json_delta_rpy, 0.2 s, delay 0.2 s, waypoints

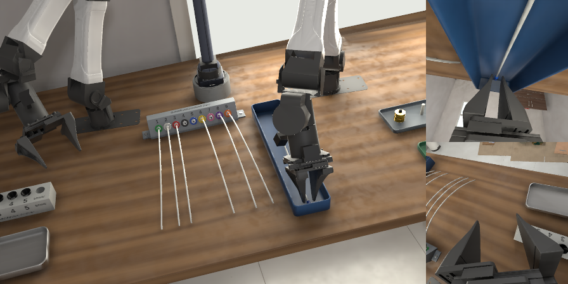R 317 -334 917, 62 38 -68, 56 -83 4, 75. L 444 157 818, 56 4 -82, -7 100 0, 18. Camera 1098 -3 1542, -77 -1 -64, 9 99 -12

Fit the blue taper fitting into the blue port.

{"left": {"position": {"x": 4.0, "y": -0.3, "z": 0.0}, "rotation": {"roll": 0.1, "pitch": -0.4, "yaw": 0.0}, "grip": 0.00}}
